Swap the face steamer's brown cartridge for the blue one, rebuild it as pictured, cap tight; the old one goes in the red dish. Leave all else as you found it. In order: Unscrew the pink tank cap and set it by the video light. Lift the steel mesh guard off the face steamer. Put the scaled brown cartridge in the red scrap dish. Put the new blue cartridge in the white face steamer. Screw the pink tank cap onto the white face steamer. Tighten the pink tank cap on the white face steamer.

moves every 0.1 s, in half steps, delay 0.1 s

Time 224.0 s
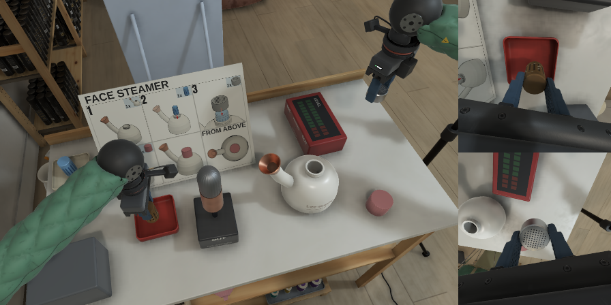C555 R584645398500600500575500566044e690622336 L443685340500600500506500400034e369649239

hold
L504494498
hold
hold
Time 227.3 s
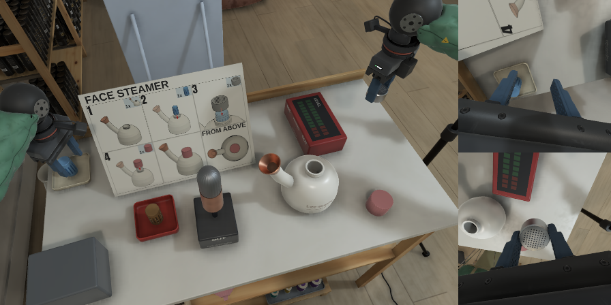C555 R584645398500600500575500566044e690622336 L390672367501600499474500404056e370646244

L423540552502520504500e512486547
L434548549502520504500
L458546532503514501500
L481540515503510501500
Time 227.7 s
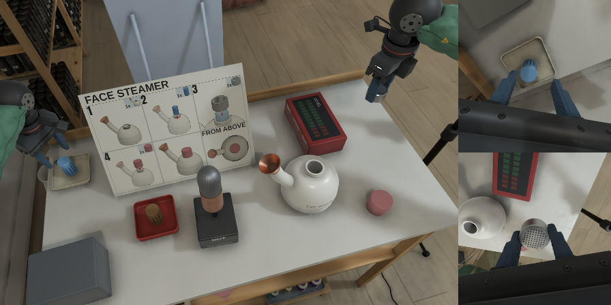C555 R584646398500600500575500566044e690622336 L374683378501600499460500408056e372644252

L495522502
L502504499501502502500
L502496499
hold
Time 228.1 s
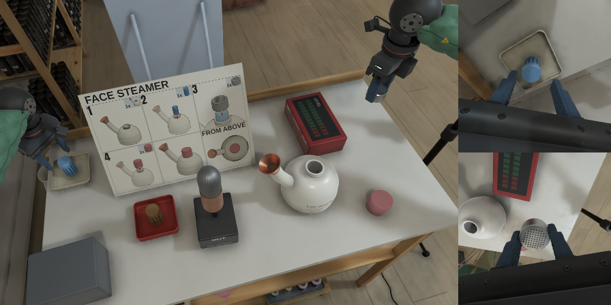C555 R584645398500600500575500566044e690622336 L373686379500600500457500410056e372645252

L502498499
L505500502
L507504506
L507514506
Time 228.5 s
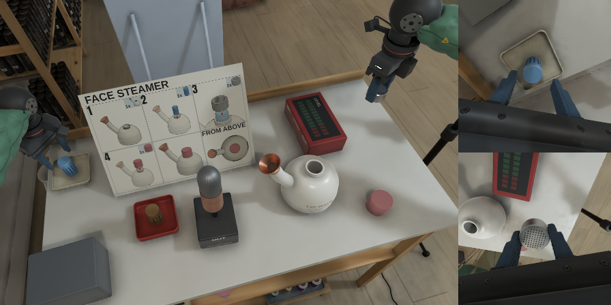C555 R584645398500600500575500566044e690622336 L373687380500600500457500410056e372645253

L505524502
L502528499
L501524497
L501514497
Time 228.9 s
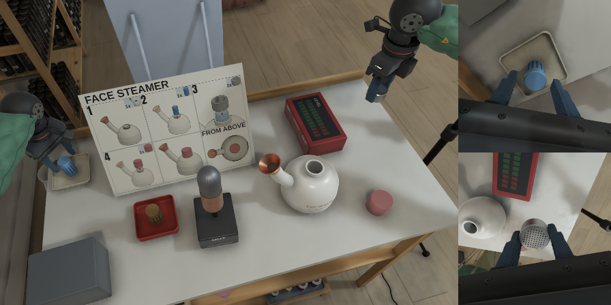C555 R584645398500600500575500566044e690622336 L373693380500600500457500410056e372647253

L503506497
hold
hold
L502496499500500500460
L502496499500500500460
